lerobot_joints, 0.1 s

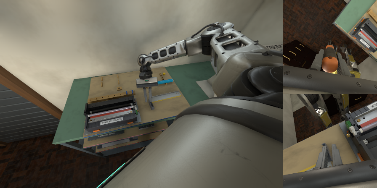R joints 85 58 -113 93 -58 83 62, 319 -263 71, -57 32 -76, 57 81 -9, 13. L joints 122 61 -88 116 -62 110 -120, 336 249 370, 0 0 -100, 1 -100 0, 33. Torso joints 474. Base. Head -38 51. Camera 100 -46 501, 50 -38 -78, -61 -79 0
{"right_j1.pos": 84.8, "right_j2.pos": 58.1, "right_j3.pos": -113.5, "right_j4.pos": 92.9, "right_j5.pos": -57.7, "right_j6.pos": 83.4, "right_j7.pos": 62.1, "right_grip.pos": 12, "left_j1.pos": 121.7, "left_j2.pos": 60.9, "left_j3.pos": -87.6, "left_j4.pos": 115.6, "left_j5.pos": -61.8, "left_j6.pos": 109.8, "left_j7.pos": -119.6, "left_grip.pos": 30, "t1.pos": 474.0, "forward.pos": 0.0, "left.pos": 0.0, "turn_left.pos": 0.0, "pan.pos": -37.6, "tilt.pos": 51.2}

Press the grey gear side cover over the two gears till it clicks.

{"right_j1.pos": 84.9, "right_j2.pos": 54.7, "right_j3.pos": -113.7, "right_j4.pos": 89.9, "right_j5.pos": -59.6, "right_j6.pos": 88.4, "right_j7.pos": 52.9, "right_grip.pos": 12, "left_j1.pos": 121.8, "left_j2.pos": 60.8, "left_j3.pos": -87.5, "left_j4.pos": 115.6, "left_j5.pos": -61.7, "left_j6.pos": 109.9, "left_j7.pos": -119.6, "left_grip.pos": 0, "t1.pos": 473.7, "forward.pos": 0.0, "left.pos": 0.0, "turn_left.pos": 0.0, "pan.pos": -37.5, "tilt.pos": 51.2}
